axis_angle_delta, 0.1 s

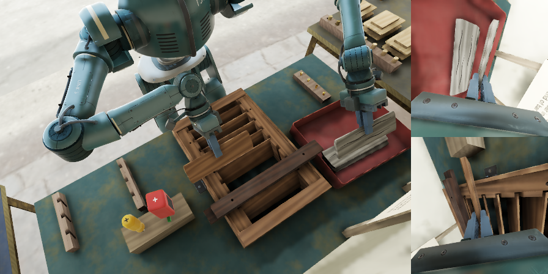R 441 -98 122, 61 -1 -79, -79 0 -61, 7. L 612 316 105, 66 -6 -75, 74 -6 66, 7. Base. Camera 708 -236 743, -46 19 -87, 51 86 -8

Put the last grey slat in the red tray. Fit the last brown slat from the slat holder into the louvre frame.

right position: 1.4 5.2 -0.5; rotation: 0.57 -0.14 0.81 0.4; gripper: 0.0
left position: -0.1 0.0 -3.0; rotation: 0.05 -0.98 -0.17 0.2; gripper: 0.0
base: 0.0 0.0 0.0
